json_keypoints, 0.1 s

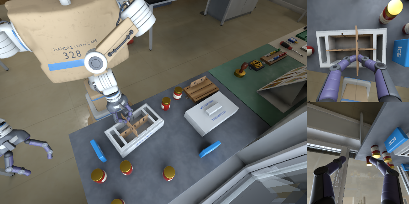R 440 -328 174, 55 15 -82, -26 96 0, 60, tips 0 -39 146, 0 38 146. L 413 22 131, 25 9 -96, 19 -98 -4, 0, tips 0 5 145, 0 -8 146. Base. Camera 750 -44 741, -49 31 -82, 51 86 2
{"right": {"points": [373.5, -346.2, 272.5, 450.2, -366.7, 174.1, 429.2, -289.7, 174.0], "thumb": [0.0, -38.6, 145.8], "index": [0.0, 37.9, 146.5]}, "left": {"points": [382.8, 11.7, 246.7, 415.1, 12.2, 130.7, 411.3, 31.8, 131.4], "thumb": [0.0, 4.9, 145.0], "index": [0.0, -7.9, 145.8]}, "base": [0.0, 0.0, 0.000]}

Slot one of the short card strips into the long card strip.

{"right": {"points": [373.2, -346.4, 272.2, 450.2, -367.2, 174.0, 429.0, -289.8, 173.8], "thumb": [0.0, -38.8, 145.9], "index": [0.0, 38.2, 146.5]}, "left": {"points": [382.8, 12.1, 240.9, 415.2, 12.7, 125.0, 411.4, 32.3, 125.7], "thumb": [0.0, -18.2, 131.0], "index": [0.0, 28.1, 120.8]}, "base": [0.1, 0.0, 0.000]}
